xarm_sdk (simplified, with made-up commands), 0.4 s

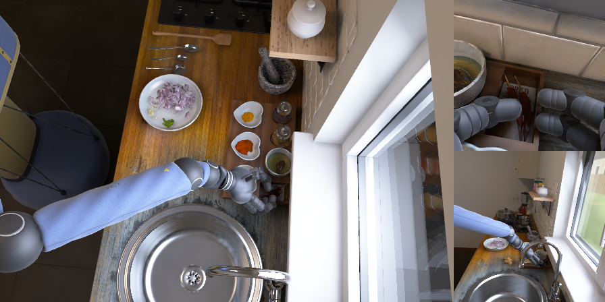R 1081 -301 942, 76 2 -64, 11 -99 9, 16, tips 0 -20 159, 15 19 160, -15 18 160. Base. Camera 944 -640 2214, -1 35 -94, 100 9 2
arm.set_servo_cartesian([1080.6, -301.2, 942.2, 171.6, -49.4, 12.4])
arm.set_gripper_position(90)
arm.move_thumb(0.0, -20.2, 158.7)
arm.move_index(15.2, 18.5, 160.2)
arm.move_middle(-15.2, 18.3, 160.3)
base.move(0.0, 0.0, 0.0)

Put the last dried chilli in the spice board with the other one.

arm.set_servo_cartesian([1079.9, -302.2, 947.2, 171.6, -49.4, 12.4])
arm.move_thumb(0.0, -20.1, 158.7)
arm.move_index(15.2, 18.7, 160.1)
arm.move_middle(-15.2, 18.2, 160.3)
